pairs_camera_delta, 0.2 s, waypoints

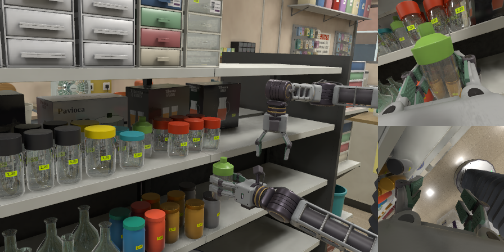R 304 101 1252, -4 98 20, 94 10 -31, 85. L 108 182 1126, -68 -17 72, 74 -11 67, 64. Camera 1435, 4 -98 -21

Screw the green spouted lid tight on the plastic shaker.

R: position x=+18 y=-5 z=+17 rotation rx=+0.0 ry=-0.4 rz=-0.9 | L: position x=-97 y=-71 z=-66 rotation rx=+0.2 ry=-0.3 rz=+0.2 grip=-7
